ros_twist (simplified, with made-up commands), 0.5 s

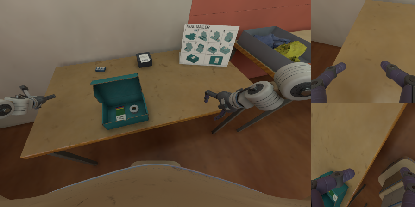R 398 -255 172, 44 25 -86, -67 -54 -50, 86, tips 0 -23 130, 0 79 144. L 494 664 90, 63 38 -67, 52 -86 0, 67, tips 0 42 146, 0 -41 146. Base. Head 0 55. Camera 90 1 632, 57 0 -82, 0 -100 0

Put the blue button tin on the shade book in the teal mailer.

right_twist: {linear: {x: -0.001, y: 0.001, z: 0.001}, angular: {x: 0.00, y: 0.00, z: 0.00}}
right_gripper: {position: 0.085}
right_thumb: {thumb_x: 0.000, thumb_y: 0.000, thumb_z: 0.000}
right_index: {index_x: 0.000, index_y: 0.000, index_z: 0.000}
left_twist: {linear: {x: 0.000, y: 0.001, z: -0.001}, angular: {x: 0.00, y: 0.00, z: 0.00}}
left_gripper: {position: 0.067}
left_thumb: {thumb_x: 0.000, thumb_y: 0.000, thumb_z: 0.000}
left_index: {index_x: 0.000, index_y: 0.000, index_z: 0.000}
cmd_vel: {linear: {x: 0.070, y: 0.118}, angular: {z: -0.361}}
head: {pan: 0.00, tilt: 0.00}
